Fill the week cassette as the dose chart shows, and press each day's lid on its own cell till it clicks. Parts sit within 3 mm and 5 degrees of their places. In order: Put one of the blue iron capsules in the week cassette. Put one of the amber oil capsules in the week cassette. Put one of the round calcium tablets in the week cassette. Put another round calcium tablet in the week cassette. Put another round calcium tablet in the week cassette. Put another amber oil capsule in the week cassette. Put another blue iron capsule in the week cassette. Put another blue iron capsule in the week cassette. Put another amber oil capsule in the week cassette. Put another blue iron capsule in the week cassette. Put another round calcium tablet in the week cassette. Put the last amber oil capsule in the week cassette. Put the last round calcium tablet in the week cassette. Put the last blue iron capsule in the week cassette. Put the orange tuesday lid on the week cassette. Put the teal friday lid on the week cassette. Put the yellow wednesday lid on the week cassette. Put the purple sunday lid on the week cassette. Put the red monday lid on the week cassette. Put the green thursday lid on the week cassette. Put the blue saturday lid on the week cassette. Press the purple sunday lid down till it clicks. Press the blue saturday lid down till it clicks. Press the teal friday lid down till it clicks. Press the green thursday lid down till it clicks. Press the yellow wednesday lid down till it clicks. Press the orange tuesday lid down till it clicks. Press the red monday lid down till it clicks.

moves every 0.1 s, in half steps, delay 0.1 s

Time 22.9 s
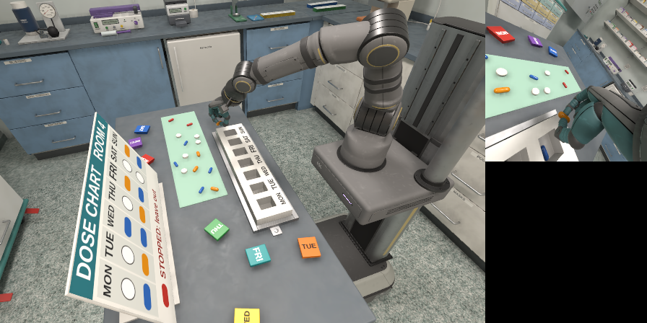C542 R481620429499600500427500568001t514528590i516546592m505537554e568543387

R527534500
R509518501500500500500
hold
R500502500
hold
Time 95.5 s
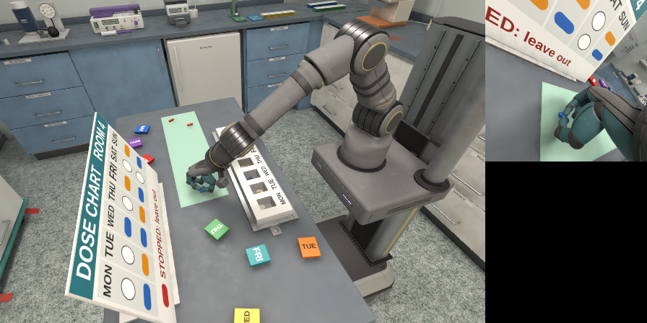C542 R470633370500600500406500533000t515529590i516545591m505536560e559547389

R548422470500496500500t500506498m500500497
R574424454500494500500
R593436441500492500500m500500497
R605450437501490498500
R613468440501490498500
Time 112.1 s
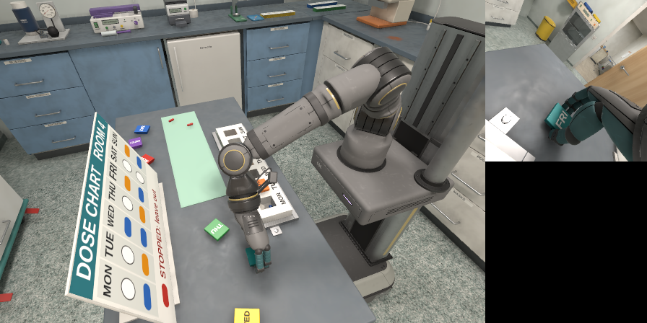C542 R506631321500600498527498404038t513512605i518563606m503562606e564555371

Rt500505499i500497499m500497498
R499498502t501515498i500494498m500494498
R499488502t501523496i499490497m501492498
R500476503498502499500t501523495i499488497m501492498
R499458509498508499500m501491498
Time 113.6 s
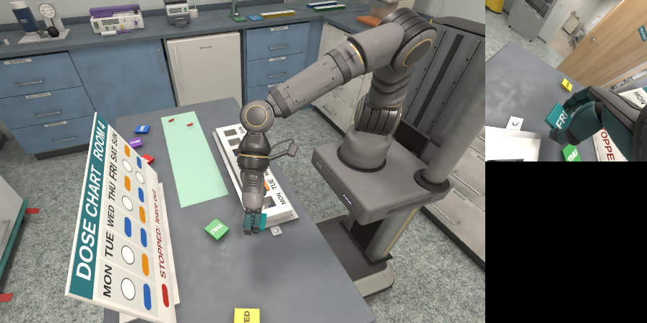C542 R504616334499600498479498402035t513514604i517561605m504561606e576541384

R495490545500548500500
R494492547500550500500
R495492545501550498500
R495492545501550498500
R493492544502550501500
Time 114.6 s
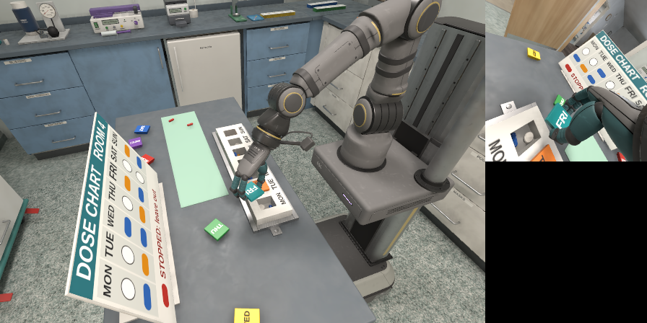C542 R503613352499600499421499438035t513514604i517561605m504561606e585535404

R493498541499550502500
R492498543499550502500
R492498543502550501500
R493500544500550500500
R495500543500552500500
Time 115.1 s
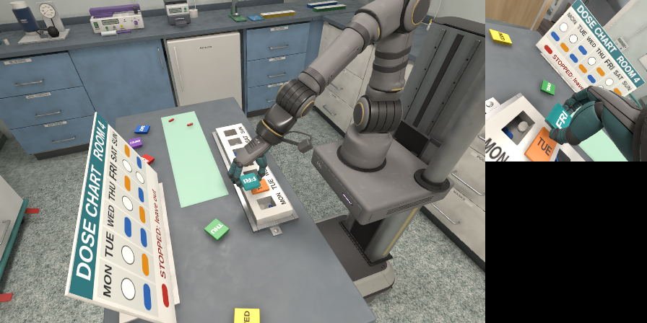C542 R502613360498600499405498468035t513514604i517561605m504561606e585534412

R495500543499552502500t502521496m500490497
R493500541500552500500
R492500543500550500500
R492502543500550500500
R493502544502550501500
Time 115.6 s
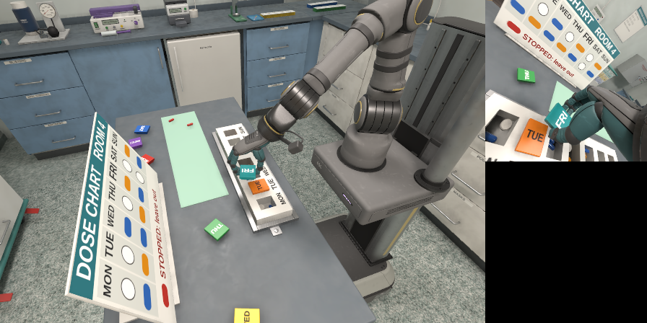C542 R500613369498600500400498503035t514513605i517561605m503560605e586534411

R493502544502550501500
R493500544500550500500
R493500544500550500500
R493502544500550500500
R494502547501550498500t500521495i500488497
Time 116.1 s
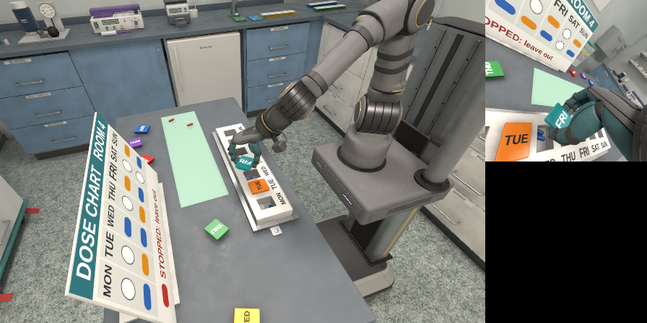C542 R499613378498600500407498538035t514513605i517561605m503560605e586534408

R494502547500550500500
R494502547500550500500
R494502547500550500500
R493502549500550500500
R492504550500550500500
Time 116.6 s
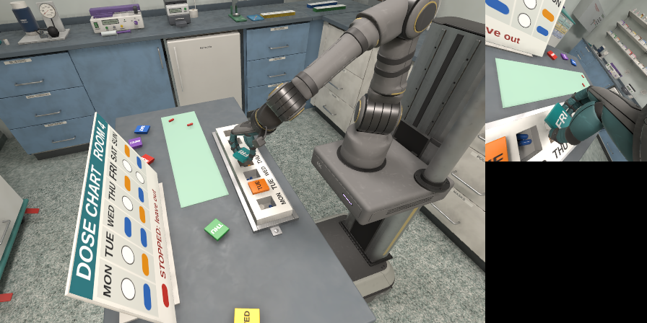C542 R498613387498600501426498567035t514513605i518561605m503560605e584535403

R490504552500550500500
R491504555501550498500
R493502551501546498500e482512460
R494502537500534500500
R497500522
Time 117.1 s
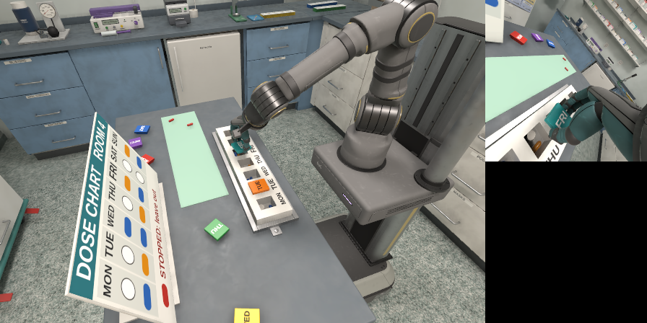C542 R497614397499600502453498588035t514513604i518561605m503560605e580537396

hold
hold
R499500502
hold
R498500506500504500500
R496502519500514500500
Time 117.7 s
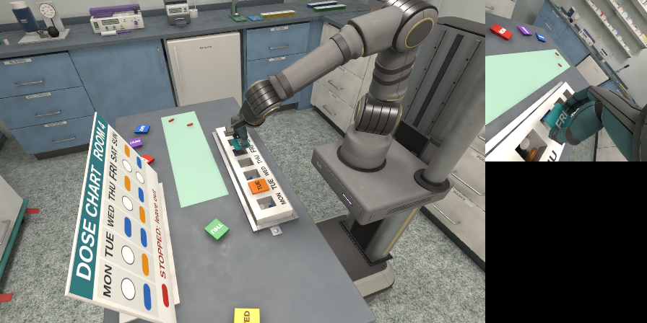C542 R496614400499600502461498592035t514513604i518561605m503560605e580537394

R496508524500518500500
R496520519500516500500
R498526510500508500500
R498526503
R499518502
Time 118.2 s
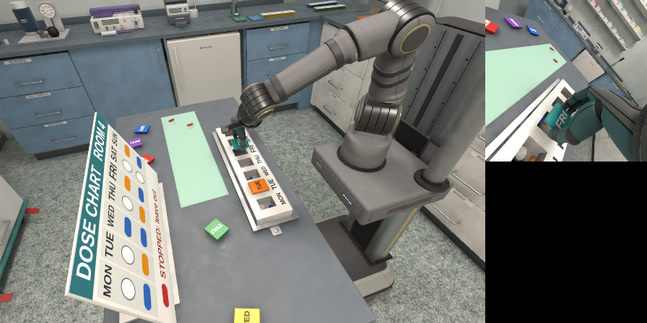C542 R496617403499600502469498595035t514513604i518561605m503560605e578539391

hold
hold
Rt499521495m500490496
hold
R500500500
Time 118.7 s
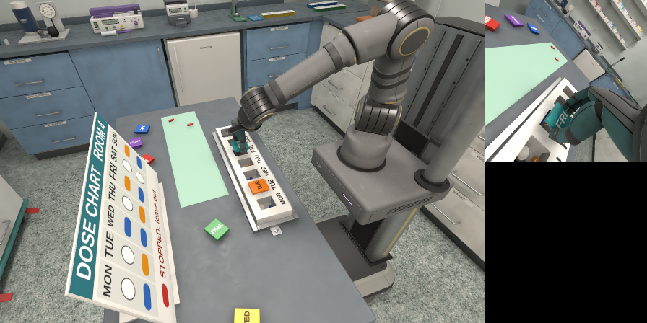C542 R496619403499600502469498595035t513513604i518560605m503560605e577539390

R500502500501500498500i500489498
R498510499502496494500
R496516499501492488500
R496522499501492488500
R497520500
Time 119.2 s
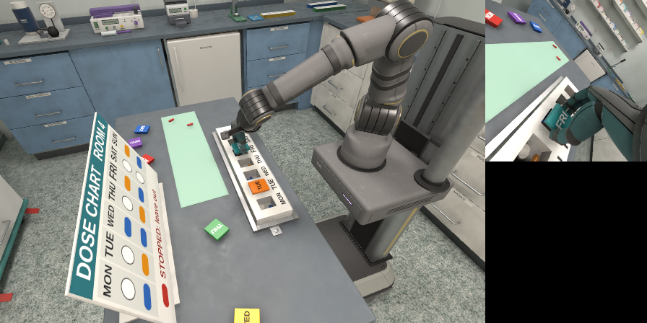C542 R496621403503600503467499594035t512513604i518560605m503560605e576540389

R499516502
hold
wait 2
Rt501511499i500495499m500495499
R497504500t500501500i500500501m500499500
Rt500499500i500501500m500501500
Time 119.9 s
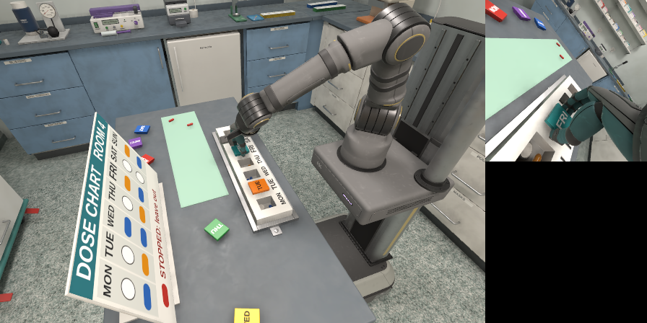C542 R496623403505600503465499594035t512513604i518560605m503560605e574541387

Rt500499500i500502500m500502500
Rt500499500i500503500m500502500
R500502500t500498500i500504500m500503500
R500492500t500492500i500512500m500509500
R499482494500498500500t501485499i500519499m500514499
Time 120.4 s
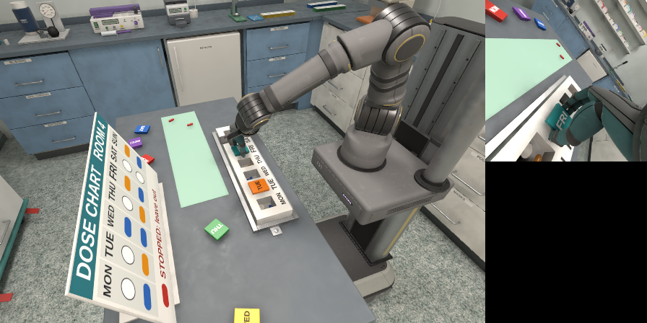C542 R495623403505600503465499594040t512511604i518562605m503563605e574541387

R500470466500494500500t501486500i500520499m500514500
R501464430500486500500t500494500i500509500
R503464392500476500500i500501500
R504466369499468502500t500502500m501502500
R505476357499462502500
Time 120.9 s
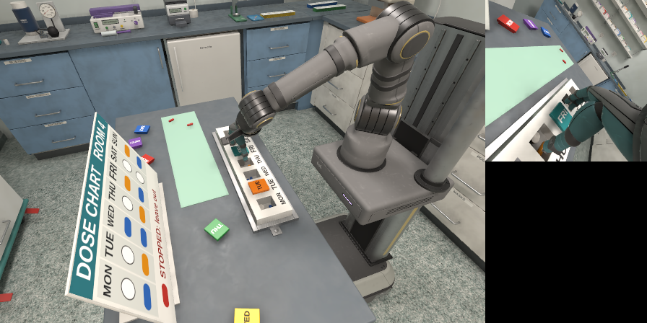C542 R496618394505600503459499591070t512497604i518582605m503579606e577540387

R506486353499456502500
R506496353499454502500
R506502353499450502500
R506506353498450503500
R505508354498450503500
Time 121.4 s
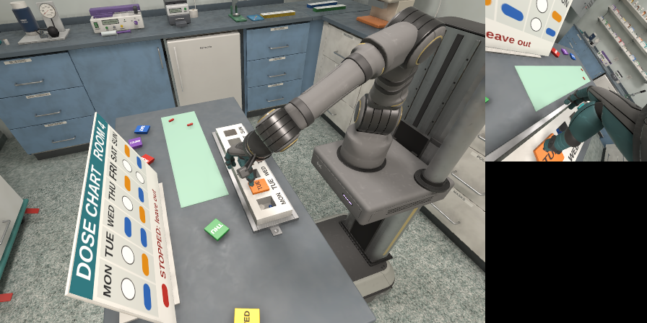C542 R497615365502600504435498576069t513499604i518580605m504580605e579542382

R504508356496450502500
R504508356497450500500
R504508356497450500500
R502508355497450500500
R503506353496450502500
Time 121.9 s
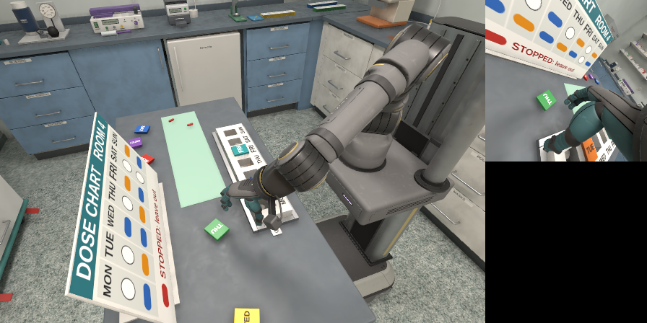C542 R498616335500600503413498549069t513499604i518580605m504580605e578547373

R501504352496450502500
R503504353496452502500
R501504356497456500500
R500502371497462500500
R500502392497470500500
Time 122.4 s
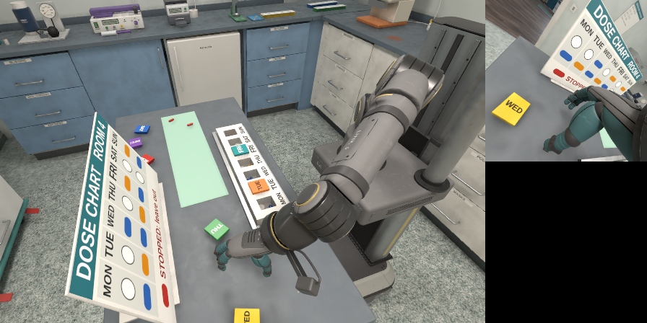C542 R499618305498600502401498517069t513499604i518580605m504580605e574557363

R499506428
R498510464497490500500
hold
hold
hold
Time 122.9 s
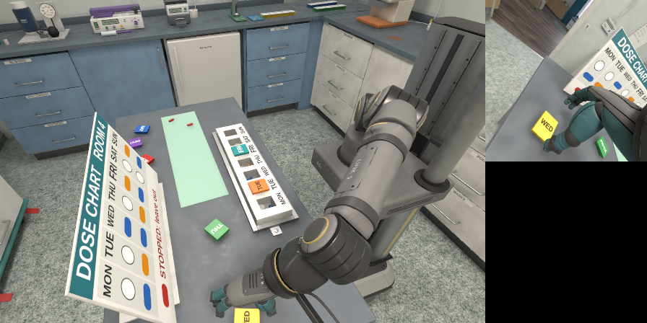C542 R499619290498600501400498503069t513499604i518580605m504580605e570567357

hold
R500524500t500505500i500493500m500495500
R501546498
R502560497t500505500i500494500m500495500
R501552496t500505500i500494500m500495500
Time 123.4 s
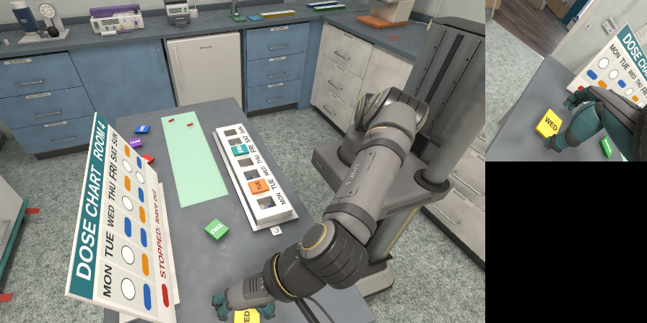C542 R499624290498600500400498503060t513502604i518574605m504576605e570568357

R501540498t500505500i500494500m500495500
R500526500t500505500i500494500m500495500
Rt500505500i500495500m500495500
Rt500505500i500495500m500495500
Rt500505500i500495500m500495500
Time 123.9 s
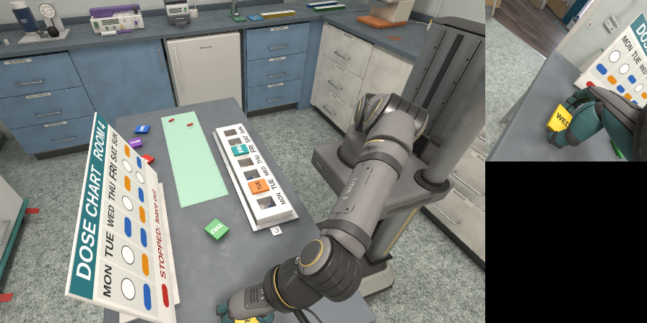C542 R499630289498600500400498503046t513509604i518566605m504569606e570570356

R499500502t500499500i500501500m500495500
Rt500499500i500501500m500495500
Rt500505500i500497500m500499500
Rt501515499i500491499m500498499
R499498502t501523496i499487498m500495498
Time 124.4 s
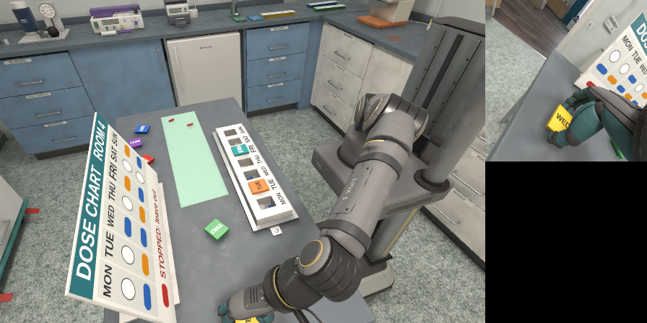C542 R499630289498600500400498503043t513509605i518565605m504565606e570570355

R499490502t501522496i499487498m500494498
R501476506500498500500t501522496i499486497m500492498
R510448517500496500500i500485497
R521422532500494500500
R540410558500490500500
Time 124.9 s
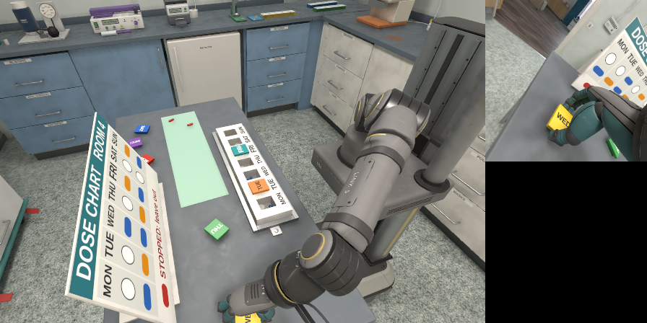C542 R500626290498600500400498502041t513512605i518564605m504565605e571568356

R556414581500484500500
R570438603501482498500
R576462614501480498500
R570486613501482498500
R559498597501486498500
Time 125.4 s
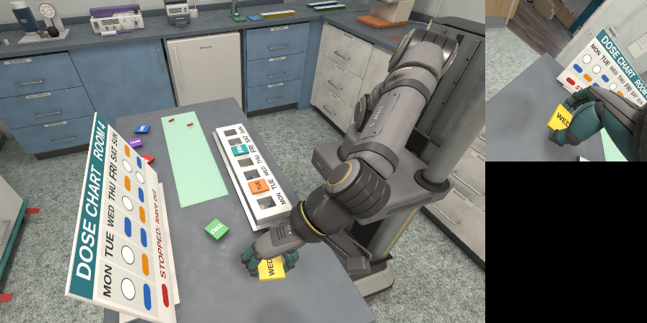C542 R512612308497600500400497491041t513512605i518564605m504565605e581547372

R539502566501490498500
hold
hold
hold
hold
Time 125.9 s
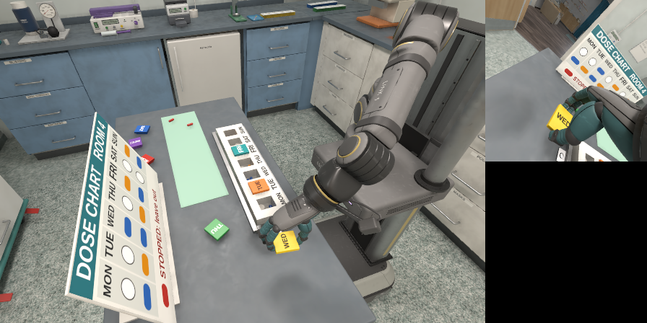C542 R518612318498600500401498485041t513512605i518564605m504565605e586539386

B500499500
B504493500
B510482500
B518468501
B524456501
B528449501
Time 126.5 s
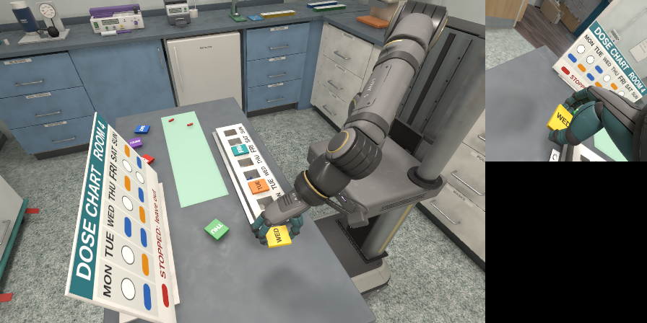C542 R513612323498600500401498485041t513512605i518564605m504565605e580539391

B530446501
B529447502
B526452502
B521461501
B515473500
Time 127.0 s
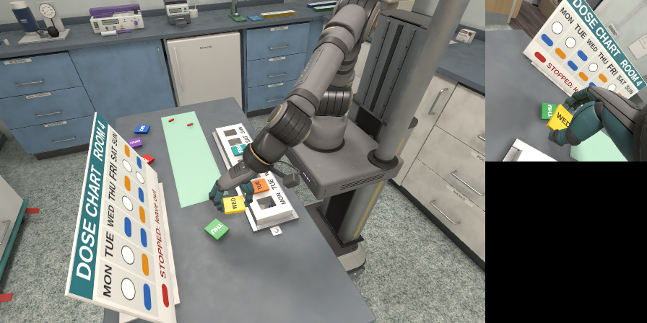C542 R491613343498600500401498485041t513512605i518564605m504565605e559539411

B508487500
hold
hold
hold
hold
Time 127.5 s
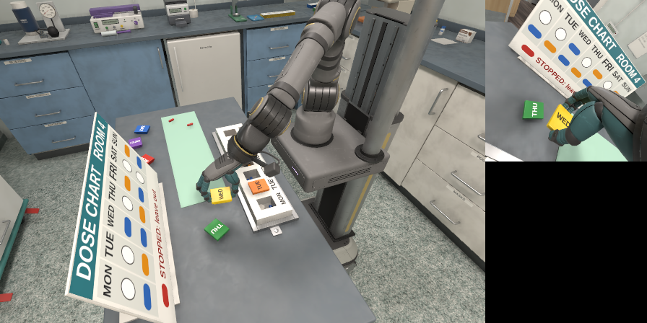C542 R486613348498600500401498484041t513512605i518564605m504565605e553539417

R515500528500498500500
R533500555500494500500
R551498584500490500500
R559498600498486499500
R562504607498482499500
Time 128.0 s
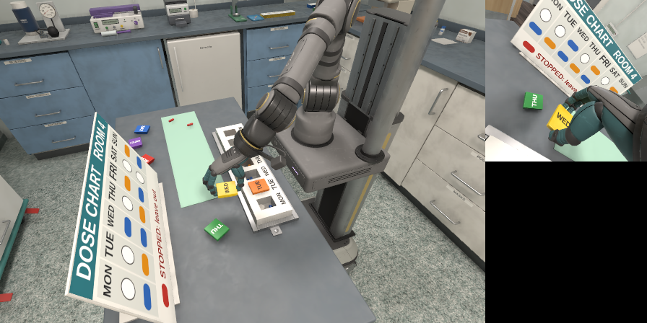C542 R490613355498600500402498482041t513512605i518564605m504565605e554536424

R561510609501480498500
R555512600501482498500
R545514583501486498500
R529520552t503521496
R515528528
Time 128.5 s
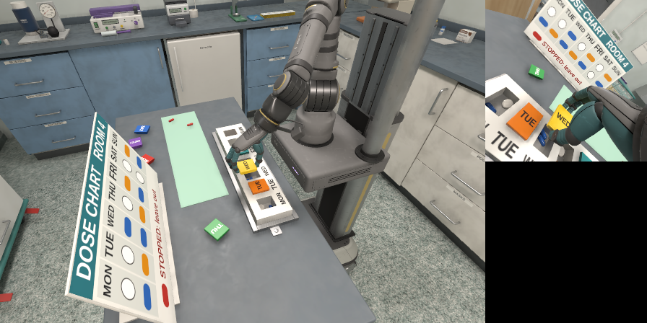C542 R501614375498600499405498470041t513512605i518564605m504565605e557535450

R503528510
R500522503
R499512502
hold
hold
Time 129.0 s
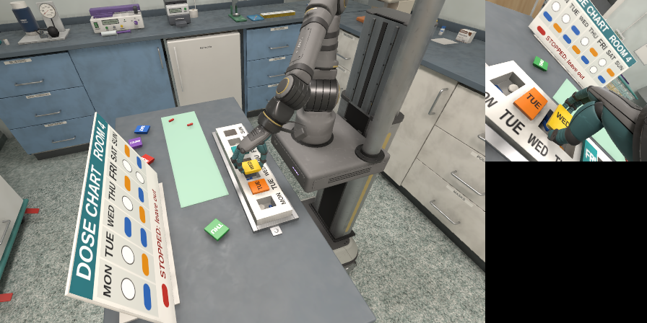C542 R503619378499600499405498469041t514511605i518564605m504565605e557535452

hold
R500500497500498500500t500522496
R501500496498496499500
R502502494
R501506496
R501510496498498499500
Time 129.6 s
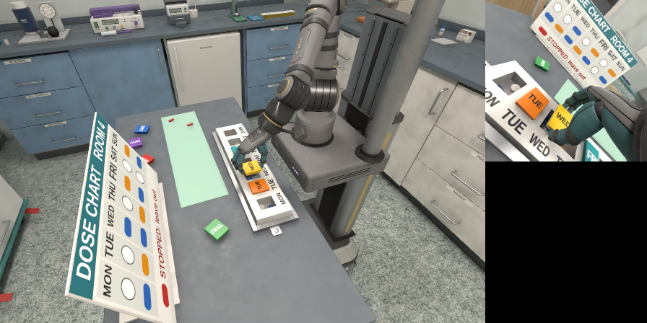C542 R504619378499600499405499468041t513511605i518564605m504565605e557535452

R500514497
R498516499
R500518500
hold
hold
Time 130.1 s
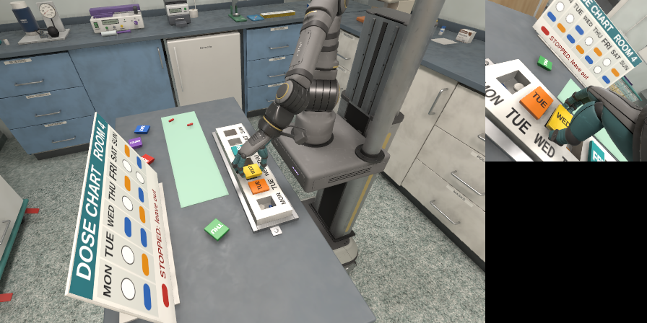C542 R504622377499600498406499467041t513511605i518564605m504565605e557535450

hold
hold
R497502500t501511499i499493499m500496500
Rt500499500i500499500m500499500
R498502499i500501500m500501500
Rt500499500i500502500m500502500
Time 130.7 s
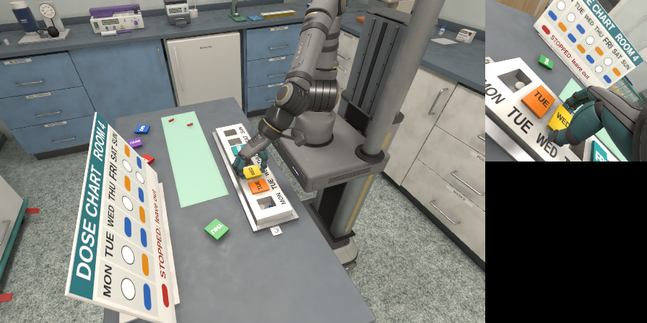C542 R504623377499600498406499467043t513510605i518565605m504565606e557535449

R500502500t500499500i500502500m500503500
R499500502t500498500i500503500m500503500
R499490502t500492500i500508500m500510500
R493478503t500489499i500509500m500512499
R468468514t500493500m500508500
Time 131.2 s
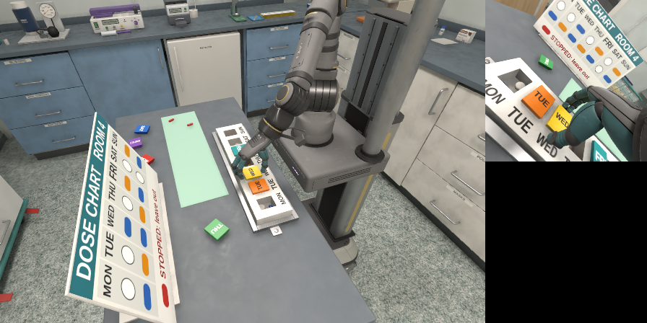C542 R504622377499600498406499467054t513505605i518571605m504572606e557535449

R436466528t500498500m500502500
R404468543500498500500t500501500
R386470552e485502504
R375476556t500501500
R373482560500496500500
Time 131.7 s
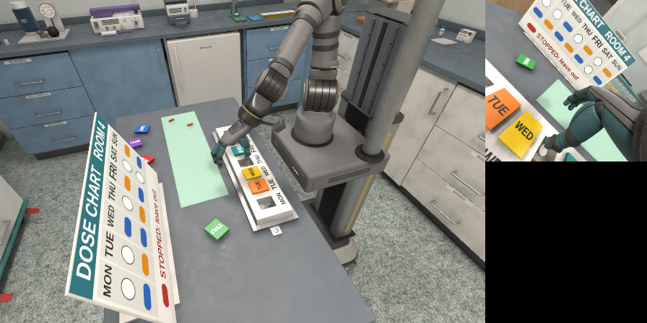C542 R489616383500600498406499466063t513501604i518576605m504577605e556535452

R374490561
R379498561502496501500
R396502554
R413498544502498504500
R429496535
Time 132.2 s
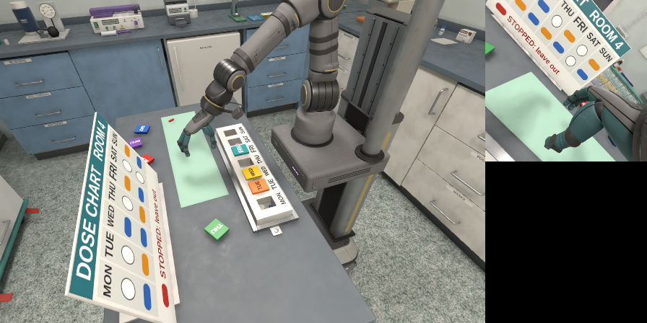C542 R466615394501600499407501464062t513502604i518576605m504577605e551535443

R435496530499498504500
R431504532e469518427
R413510544499496502500e442524437
R394512553e417534444
R380514563499496502500
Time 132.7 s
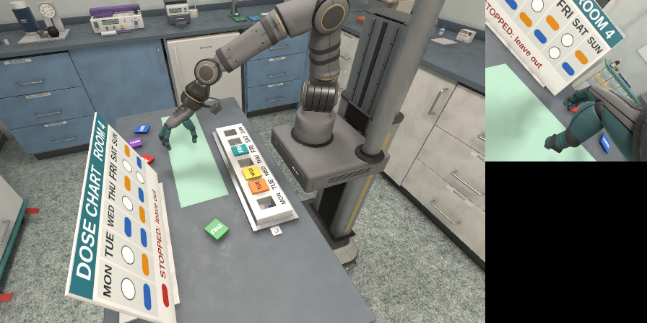C542 R452615401499600499407499463062t513502604i518576605m504577605e548537425

R374514565499496502500
R372512567
R374508565499496502500
R374504565
R380502563
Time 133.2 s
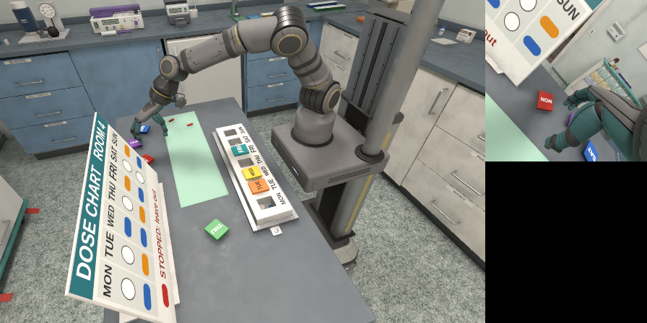C542 R426618414499600499408499460062t513502604i518576605m504577605e526547419

R394500557502498501500
R416500546
R449506528
R475510514
R492508504499500502500
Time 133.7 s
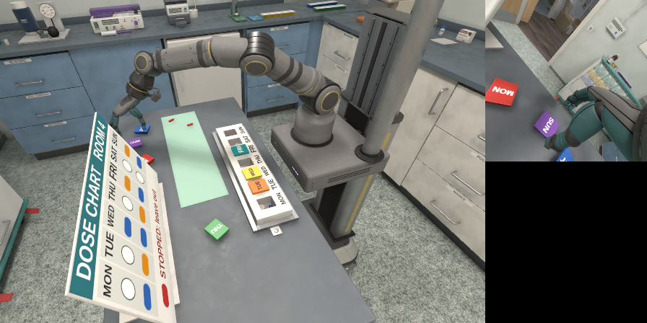C542 R408618423499600500409499459062t513502604i518576605m504577605e509562423

hold
hold
hold
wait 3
R503498500
hold
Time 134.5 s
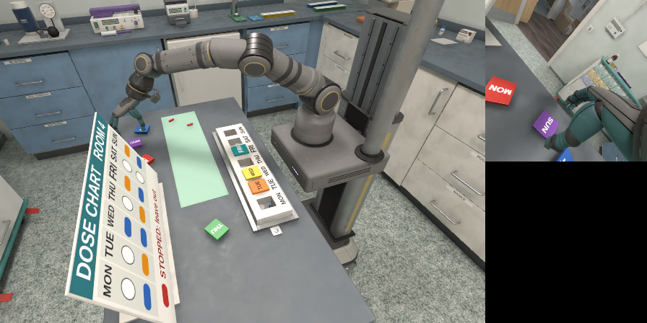C542 R408619423499600499409498459062t513502604i518576605m504577605e508563424

hold
hold
hold
R500524500t500505500i500496500m500496500
R498546499i500495500m500495500
R498560499t500505500i500495500m500495500
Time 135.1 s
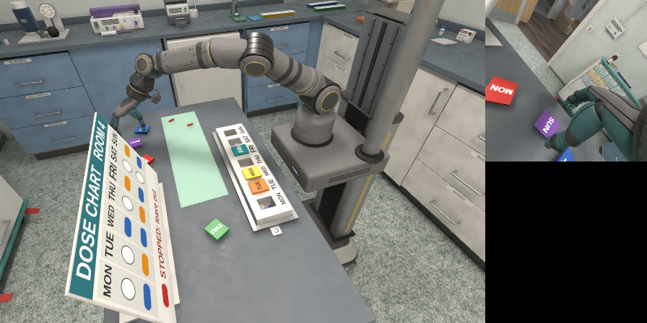C542 R408621423498600499409498459059t513504605i518574605m504575605e508562424

R500554500t500505500i500495500m500495500
R500540500t500504500i500495500m500495500e494514491
R502526501t500504500i500495500m500495500e496510492
R500514500t500504500i500495500m500495500
Rt500504500i500495500m500495500
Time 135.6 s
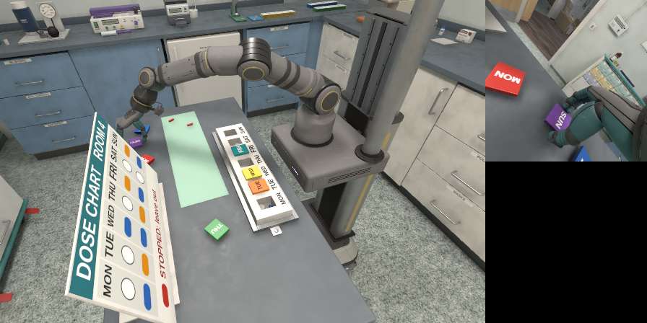C542 R408630423499600499409498459045t513510605i518567605m504568606e506565423

Rt500504500i500495500m500495500
Rt500504500i500495500m500494500
Rt500499500i500499500m500494500
Rt500504499i500498499m500499499
Rt500513498i499493498m500498498
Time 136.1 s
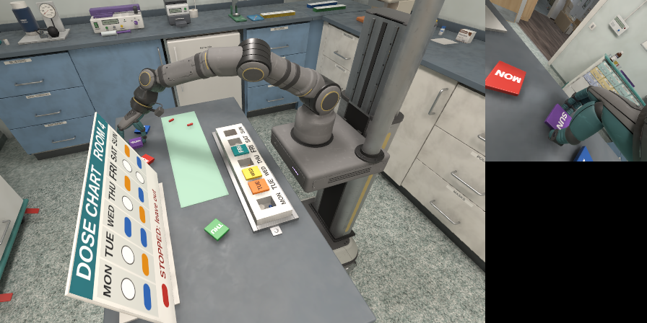C542 R408630423499600499409498459038t513511605i518562605m504561606e506565423

Rt501521496i499488497m500496498
R500490500t501521495i499487497m500494498
R504478501t502521495m500493498
R519456501500494500500t502520496i500486497m500492498
R537440504500486500500
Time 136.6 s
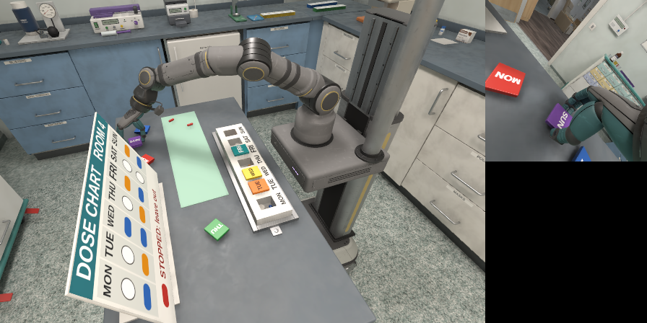C542 R408629423499600499409498459035t513515604i517562605m504562605e506565423

R560436505500474500500
R576444507500464500500
R586460507500456500500
R590472504500452500500
R590482504501452498500
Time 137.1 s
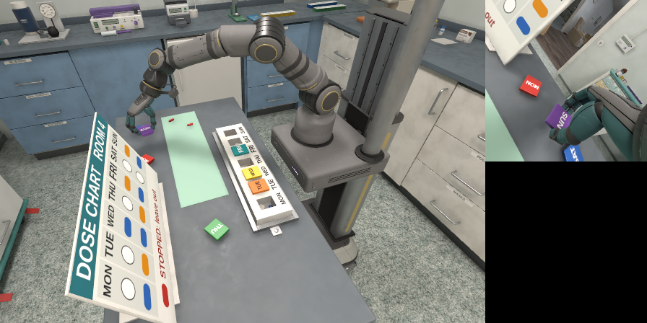C542 R421618424498600499419498441035t513514604i518561605m504561605e515554425

R587488505500452497500
R584494505500452497500
R583496504498452499500
R583496504500452500500
R583496504500452500500e529480511
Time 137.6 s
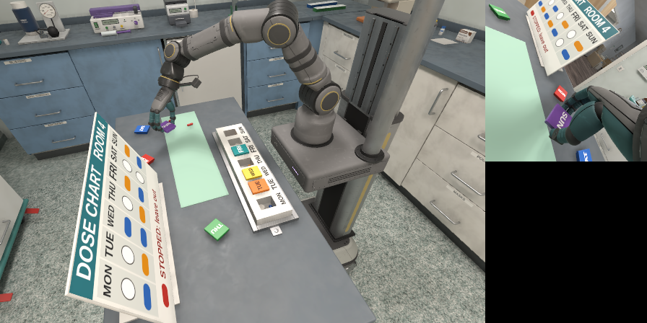C542 R439616424499600499443498418035t513514604i518561605m504561605e523546430

R580498505501452498500
R580500505500452497500
R579500502500452497500
R581498503500452497500
R581498503500452500500
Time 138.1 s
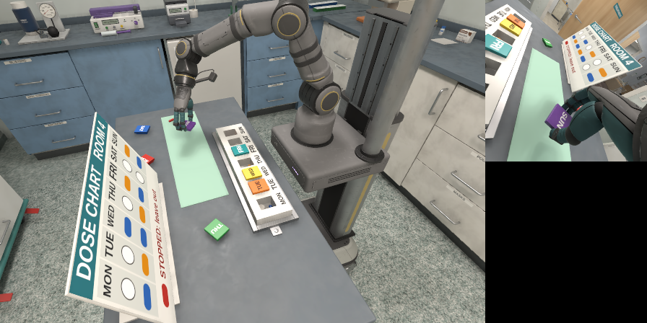C542 R455616425499600498473498404035t513514604i518561605m504561605e529542433

R583498504500454500500
R585498504500454500500
R588496503501454498500
R591496503501452498500
R593496504500454497500
